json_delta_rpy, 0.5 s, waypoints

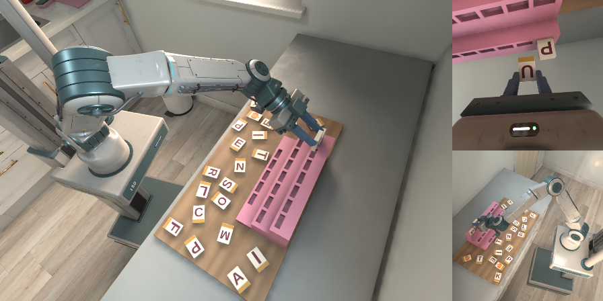R 722 134 194, 79 -18 -59, 27 96 7, 35. Base. Camera 670 -281 718, -26 50 -83, 95 30 -11

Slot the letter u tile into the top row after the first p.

{"arm": {"position": {"x": 0.5, "y": -1.0, "z": -19.9}, "rotation": {"roll": -3.3, "pitch": -0.1, "yaw": 1.6}, "grip": 0.23}, "base": {"forward": 0.3, "left": 0.0, "turn_left": 0.0}}
